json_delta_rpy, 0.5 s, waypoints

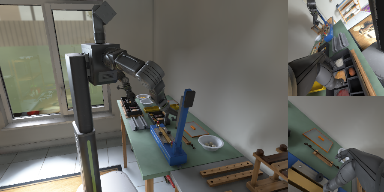R 344 -358 142, 0 0 -100, 94 -34 0, 74, tips 13 -4 105, 20 83 106, 6 83 105, -9 34 55, -18 33 50. L 338 218 85, 0 0 -100, -7 100 0, 19, tips 12 -17 104, 12 -61 105, 5 -37 62, -8 -34 55, -18 -33 50. Base. Camera -292 -1148 652, 47 83 -32, 87 -50 -2

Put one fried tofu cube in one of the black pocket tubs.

{"right": {"position": {"x": 0.0, "y": 0.1, "z": 0.1}, "thumb": {"thumb_x": 0.1, "thumb_y": 0.1, "thumb_z": 0.0}, "index": {"index_x": -0.1, "index_y": 0.0, "index_z": 0.0}, "middle": {"middle_x": 0.0, "middle_y": 0.2, "middle_z": 0.0}, "ring": {"ring_x": -0.1, "ring_y": 0.1, "ring_z": -0.8}, "little": {"little_x": 0.2, "little_y": 0.0, "little_z": 0.1}}, "left": {"position": {"x": 12.4, "y": -5.7, "z": 4.8}, "rotation": {"roll": -0.4, "pitch": -0.1, "yaw": 31.5}, "thumb": {"thumb_x": 0.1, "thumb_y": -0.7, "thumb_z": 0.0}, "index": {"index_x": 0.0, "index_y": 0.8, "index_z": 0.0}, "middle": {"middle_x": -0.8, "middle_y": 0.1, "middle_z": 0.1}, "ring": {"ring_x": -0.8, "ring_y": 0.0, "ring_z": -0.2}, "little": {"little_x": 0.2, "little_y": 0.0, "little_z": 0.1}}, "base": {"forward": 0.0, "left": 0.1, "turn_left": 0.0}}
